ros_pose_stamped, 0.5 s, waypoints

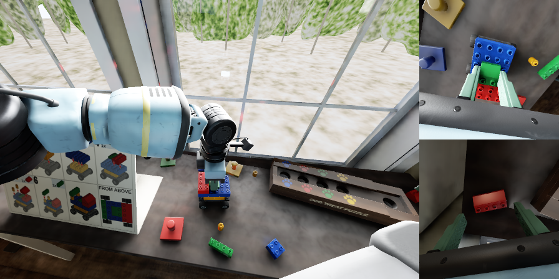R 282 -762 861, -2 0 -100, -4 100 0, 81. L 450 -97 890, 0 -1 -100, -97 24 -1, 30. Base. Camera 203 -20 1290, 72 -18 -67, -25 -97 0
right_pose: {position: {x: 0.2821, y: -0.7616, z: 0.8612}, orientation: {x: 0.019, y: -1.000, z: -0.002, w: 0.008}}
right_gripper: {position: 0.0815}
left_pose: {position: {x: 0.4498, y: -0.0968, z: 0.8902}, orientation: {x: 0.617, y: -0.787, z: 0.004, w: 0.001}}
left_gripper: {position: 0.0305}
base: {forward: 0.0000, left: 0.0000, turn_left: 0.000}

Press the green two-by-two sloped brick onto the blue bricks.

right_pose: {position: {x: 0.2805, y: -0.7597, z: 0.8516}, orientation: {x: 0.019, y: -1.000, z: -0.001, w: 0.004}}
left_pose: {position: {x: 0.4501, y: -0.0957, z: 0.8867}, orientation: {x: 0.617, y: -0.787, z: 0.000, w: 0.000}}
left_gripper: {position: 0.0000}
base: {forward: 0.0003, left: -0.0001, turn_left: 0.000}
